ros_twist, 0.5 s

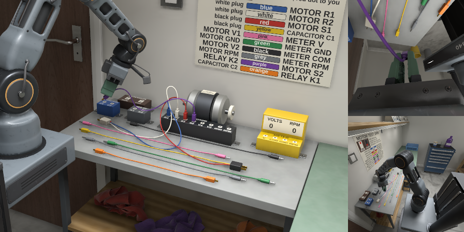R 419 -66 966, -23 37 -90, -86 -52 1, 11. Base. Camera -733 -807 1492, 84 36 -41, 41 -91 3

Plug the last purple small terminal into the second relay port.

twist: {linear: {x: 0.169, y: 0.076, z: -0.015}, angular: {x: -1.00, y: -0.41, z: -0.57}}
gripper: {position: 0.000}
cmd_vel: {linear: {x: 0.000, y: 0.000}, angular: {z: 0.000}}
